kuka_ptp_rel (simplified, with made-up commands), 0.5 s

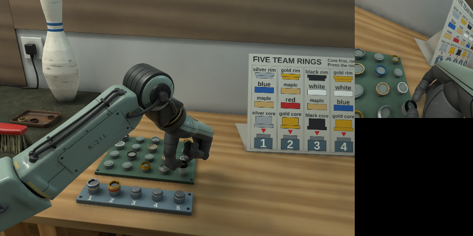R joints 57 13 106 4 -82 -6, 414 -456 41, 0 -1 -100, 64 -77 1, 6, tips 23 37 129, 24 71 131, 8 54 78, -14 51 69. Torso joints 661. Camera -110 -392 414, 90 -7 -42, -6 -100 4

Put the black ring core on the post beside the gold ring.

PTP_REL {A1 0.37, A2 -7.87, A3 12.14, A4 0.20, A5 -3.41, A6 -0.01}
GRIP(0.0)
